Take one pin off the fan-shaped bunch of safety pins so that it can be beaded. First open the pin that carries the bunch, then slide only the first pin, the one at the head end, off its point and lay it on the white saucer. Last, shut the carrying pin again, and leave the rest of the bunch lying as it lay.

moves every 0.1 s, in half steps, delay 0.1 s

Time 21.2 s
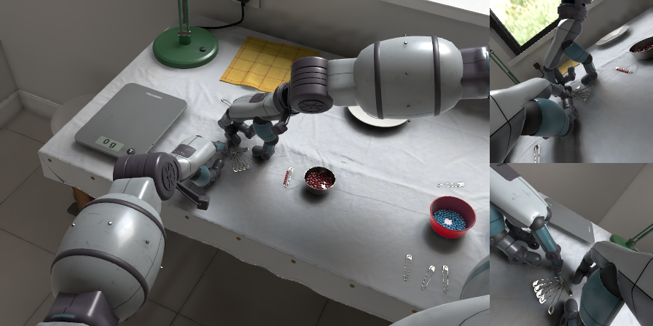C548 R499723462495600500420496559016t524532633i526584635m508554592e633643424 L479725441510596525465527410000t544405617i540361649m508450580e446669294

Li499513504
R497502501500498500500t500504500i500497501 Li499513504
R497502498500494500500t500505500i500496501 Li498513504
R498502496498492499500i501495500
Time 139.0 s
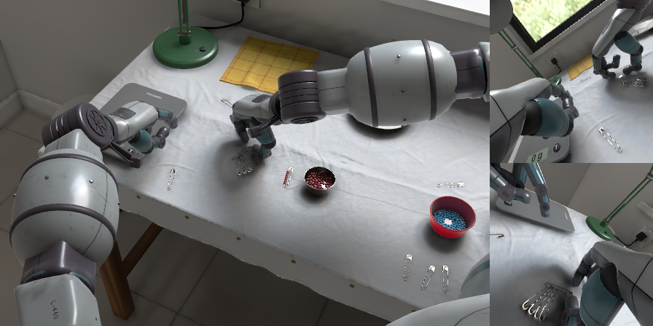C548 R502722462498600502445497584007t524538634i526578635m509554593e630641425 L451711450508597522464524410000t544405617i540364650m508450580e452658304

R502504501
hold
hold
R500502500
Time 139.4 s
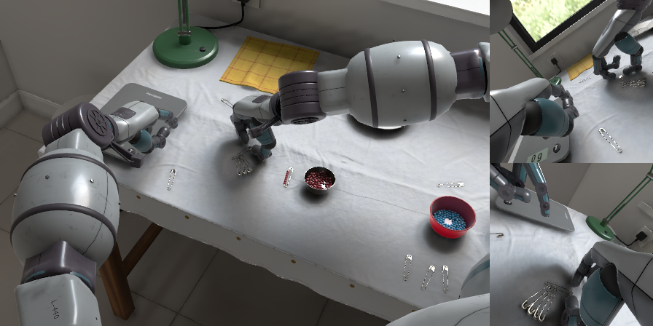C548 R502723462498600502446497584007t524538634i526578635m509554593e630641425 L451710450508597522464524410000t544405617i540364650m508450580e452658304

hold
R500502500
hold
hold
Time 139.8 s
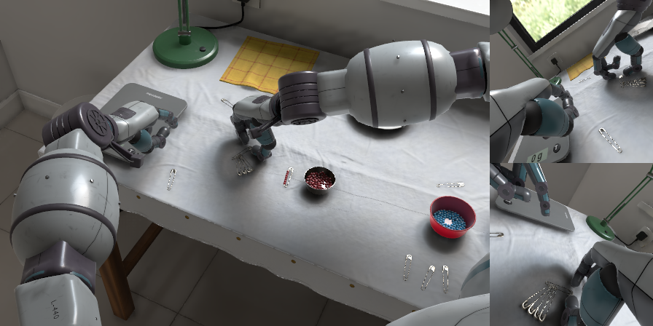C548 R502723462498600502446497584007t524538634i526578635m509554593e630641425 L451710450508597522464524410000t544405617i540364650m508450580e452658304

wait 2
R500502500
hold
R500504500
hold
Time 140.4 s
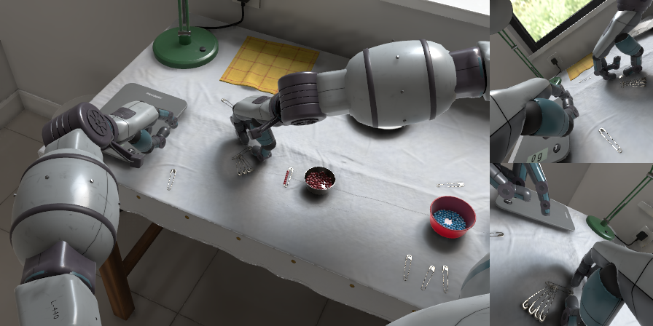C548 R502723462498600502446497584007t524539633i526578635m509554593e629641425 L451710450508597522464524410000t544405617i540364650m508450580e452658304

hold
Rt500502500i500498500
Rt500505500i500495500
hold
Ri501495500
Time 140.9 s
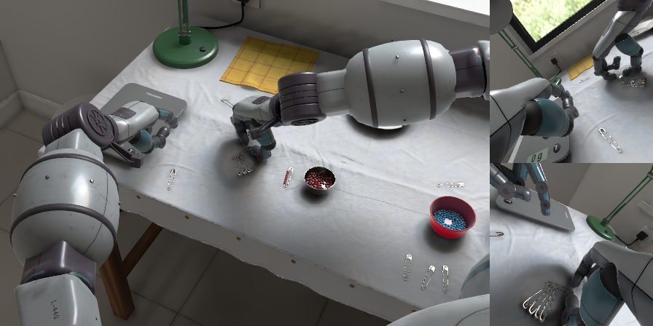C548 R502723462498600502446497584004t524541633i526576635m509554593e629640425 L451710450508597522464524410000t544405617i540364650m508450580e452658304

Rt500503500i501495500
hold
Rt500503500i500496500
Rt500499500i499500500
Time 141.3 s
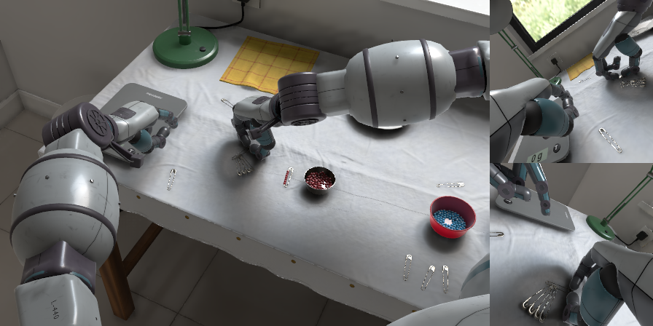C548 R502723462498600502446497584000t524545633i528570635m509554593e629640425 L451710450508597522464524410000t544405617i540364650m508450580e452658304

R500504500t500501499i500499499m500500499
Rt501503498i501497498m500500496
hold
R500502500m500500496
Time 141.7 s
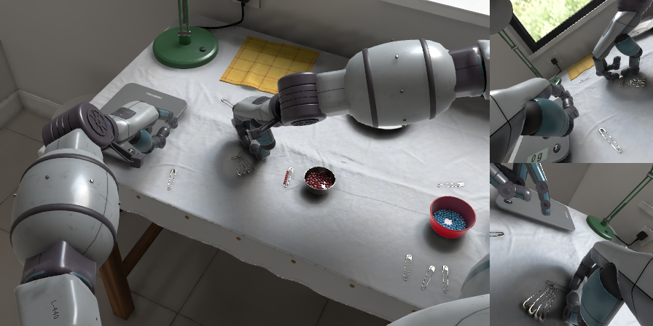C548 R502724462498600502446497584000t524545633i527570635m509554591e629640425 L451710450508597522464524410000t544405617i540364650m508450580e452658304

Rm500500496
Rm500500496
hold
Rm500500496
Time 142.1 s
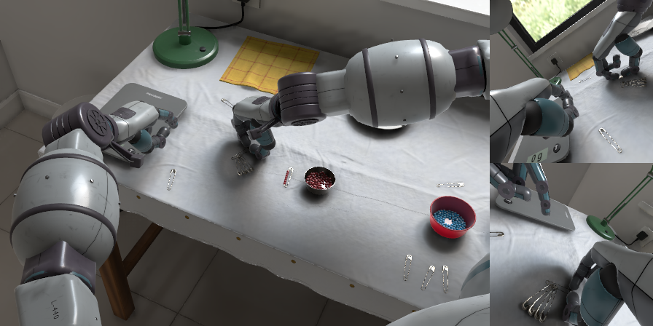C548 R502724462498600502446497584000t524545633i528569635m509554586e629640425 L451710450508597522464524410000t544405617i540364650m508450580e452658304

hold
Rm500500496
hold
Rm500501497
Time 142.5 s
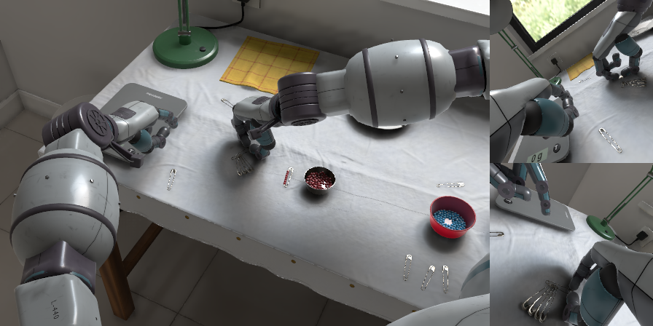C548 R502724462498600502446497584000t524545633i528570635m509555582e629640426 L451710450508597522464524410000t544405617i540364650m508450580e452658304

R500502500500504500500
R498500499500508500500
R497500498500514500500
R497500498500518500500
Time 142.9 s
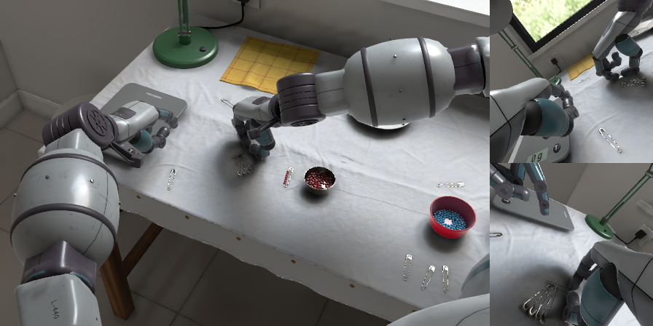C548 R502724462498600502448497585000t524545633i528569635m509555579e627637426 L451710450508597522464524410000t544405617i540364650m508450580e452658304

R498500496500520500500
R498500496500522500500
R496500495501524498500
R494500494501524498500
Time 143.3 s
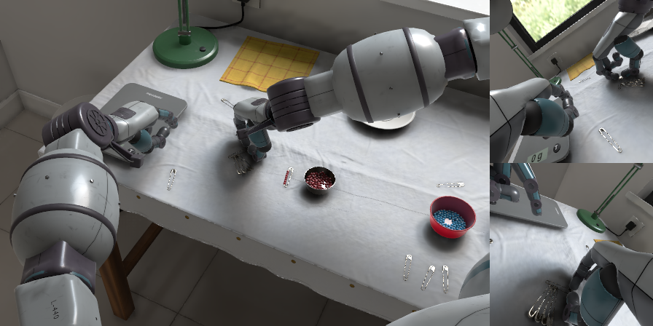C548 R501724462498600502461497592000t524545633i528569635m509556579e620626428 L451710450508597522464524410000t544405617i540364650m508450580e452658304

R496498495500524500500
R497500498500522500500
R497500498500518500500
R497498498501514498500
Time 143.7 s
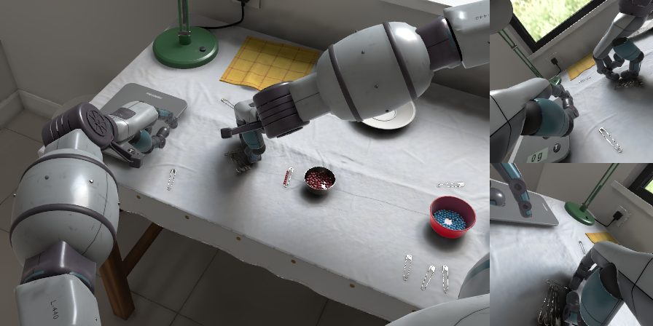C548 R501724461499600503478497597000t525545633i528569635m509556579e611618430 L451710450508597522464524410000t544405617i540364650m508450580e452658304

R498500499500508500500
R498500499500504500500
hold
hold
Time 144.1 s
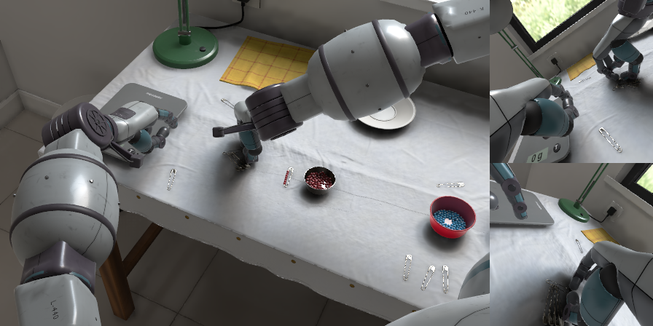C548 R500724461499600503485497599000t525545633i528569635m509556579e607616430 L451710450508597522464524410000t544405617i540364650m508450580e452658304

Rt500502499i500497499
Rt500501500i500499500
Rt500499500i500501500
hold
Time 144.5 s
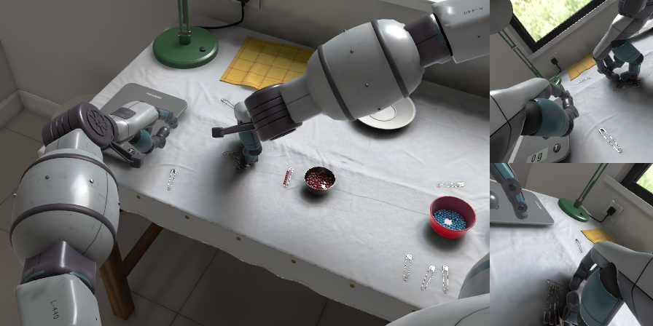C548 R500724460499600503485497599000t525545633i527569635m509556579e607616430 L451710450508597522464524410000t544405617i540364650m508450580e452658304

Rt500498500i500502500
Rt500496500i499505500m500499505
Rt500493500i499508500m500498508
Ri499507500m500498509
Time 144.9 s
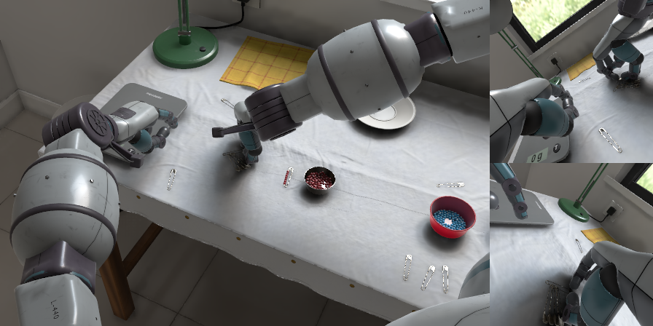C548 R500724460499600503485497599000t524543633i527572635m509555580e607616430 L451710450508597522464524410000t544405617i540364650m508450580e452659304

Rm500500508
Rm500501506
hold
hold
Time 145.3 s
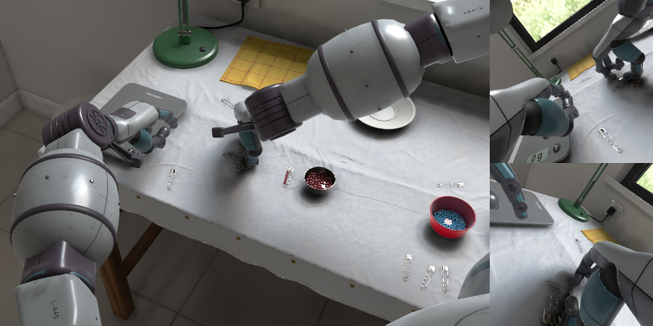C548 R500724460499600503485497599009t524537633i526579635m509554591e607616430 L451710450508597522464524410000t544405617i540364650m508450580e452658304

Rm500500501
hold
R500498500
R502486501
R502476501500498500500
R507472504504494500500
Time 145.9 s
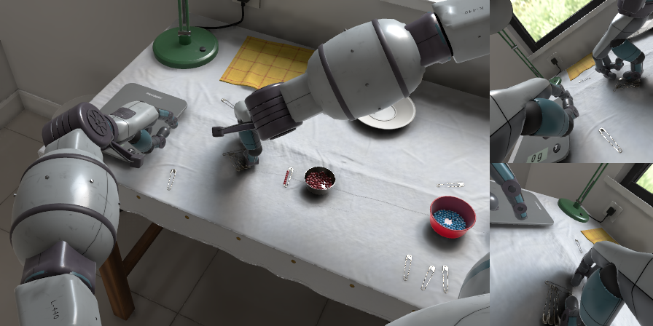C548 R500723461499600503485497599009t524537633i526579635m509554593e608616430 L451711450509597522464524410000t544405617i540364650m508450580e452659304

R513472505511488502500
R516474507515484502500
R516480507515486502500
R509488505509492501500
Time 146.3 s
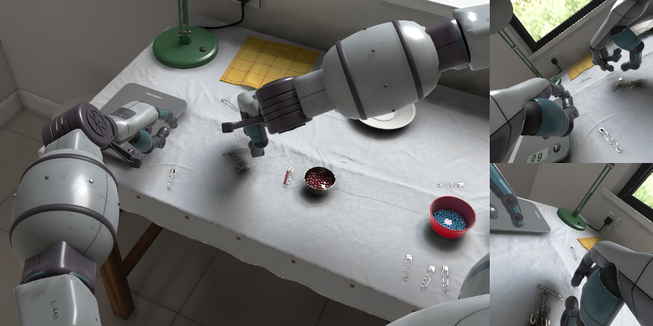C548 R502717462498600509477490597009t524537633i526579635m509554593e618622429 L451710450509597522464524410000t544405617i540364650m508450580e452659304

R502496501
hold
hold
R513498505502498501500t500499500i500502500 L499498497
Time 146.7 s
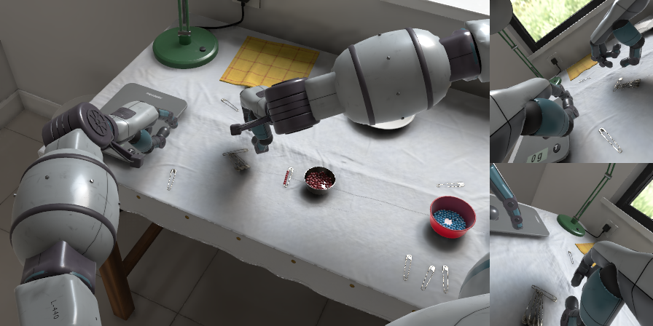C548 R503715463497599513474486595009t524537633i526579635m509554593e623628428 L451710450509597522464524410000t544405617i540364650m508450580e452659304

R523494509503494502500e566636474 L500494493
R529494510505494503500e568660464 L501494491
R531496511505496503500e550624462 L502492492
R531494511504496500500e541584466 L498494492
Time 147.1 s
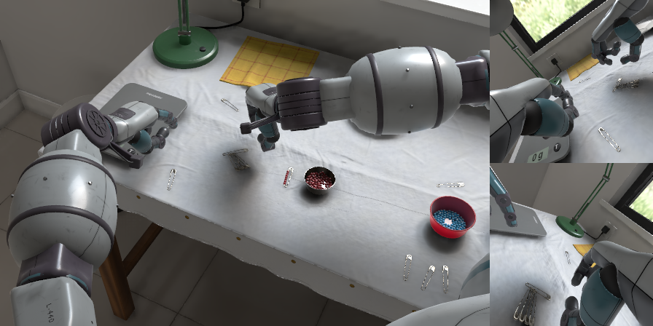C548 R507714464495599515471484594011t524536633i526581635m509554593e633649423 L451710449508597522464524410000t544405617i540364650m508450580e450658302

R531492511504496500500e538566467 L499492490
R544488517508494502500e549578452 L501490487
R564484526511490504500e564594431 L501484482
R581480532513486505500e573592416 L500482477
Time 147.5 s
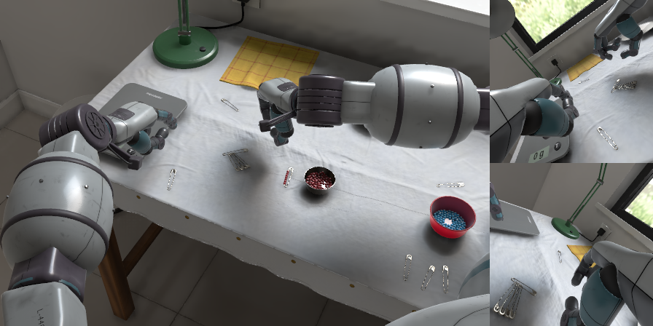C548 R514712467493598519467480592011t524536633i526581635m509554593e642666415 L451708447508597522464524410000t544405617i540364650m508450580e448657300

R589478534515486506500e574576411 L501480475
R592482536514486504500 L499480474
R591490538511486502500 L500480472
R590500540506486501500 L497478473
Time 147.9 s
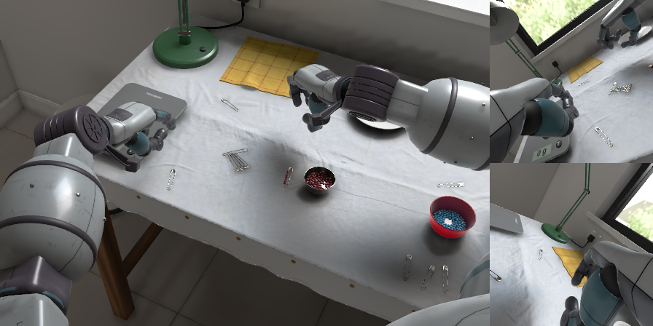C548 R531707475487595527459470586011t524536633i526581635m509554593e657682398 L451704441508597522465524410000t544405617i540364650m508450580e442655294

R590510540500484500500 L499480474
R590518540497484498500 L501480475
R588522540495486497500 L501480475
R588522540493486496500 L499480474e480482474
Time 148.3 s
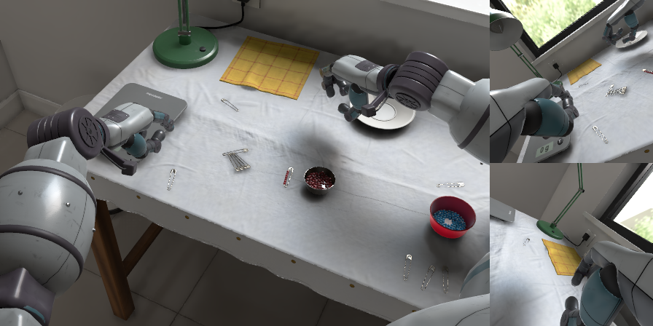C548 R550708483484595526449469580011t524536633i526581635m509554593e667684385 L451699436508597522464524410000t544405617i540364650m508450580e437653288

R588522540493486496500 L499480474e480482474
R588520540495486497500 L499478474e482484475
R589522539495486497500 L501480475e484488476
R568516531498488496500 L498484480e487488483
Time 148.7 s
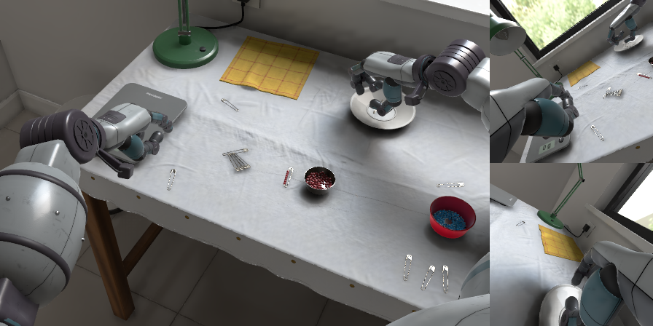C548 R568713492484597520440474576011t524536633i526581635m509554593e674679381 L451695430508597522464524410000t544405617i540364650m508450580e433650282

R533510515
hold
L500500500
hold
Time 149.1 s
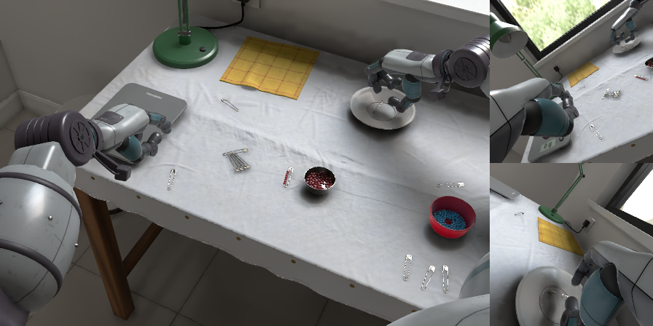C548 R577715496484597519436475573011t524536633i526581635m509554593e675677380 L451693428508597522464524410000t544405617i540364650m508450580e431648280

hold
hold
hold
R498500499
hold
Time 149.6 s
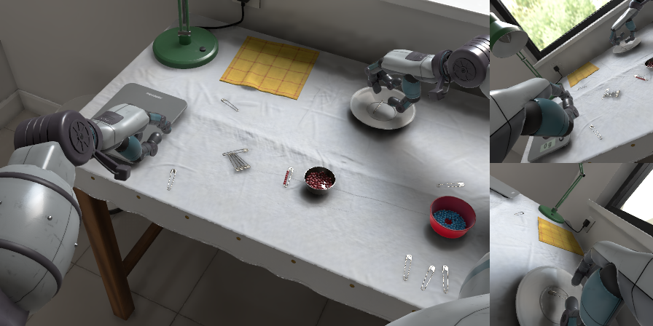C548 R577715496484597519436476573011t524536633i526581635m509554593e675677380 L451693428508597522464524410000t544405617i540364650m508450580e431648280

hold
hold
R497502498493496496500t500503500i500497500
R493506496489490491500t500501500i500499500
R489506496488488488500t500503499i500497499m500500497
